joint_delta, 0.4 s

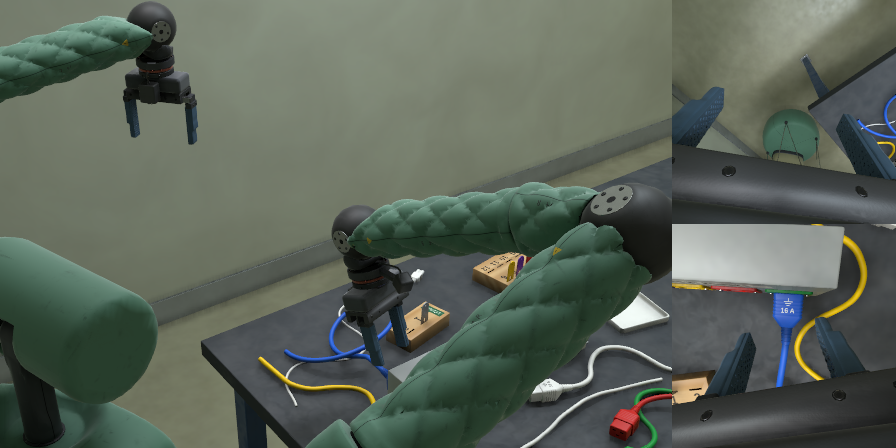R joints -46 139 47 120 -67 85 -6, 626 -242 116, -14 -29 -95, -93 37 2, 59. L joints 125 38 -111 79 -64 97 -142, 865 267 344, 0 0 -100, 0 -100 0, 110. Torso joints 532. Camera -534 -517 1013, 83 26 -48, 30 -96 -1

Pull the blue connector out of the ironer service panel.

R497505470494527484630500
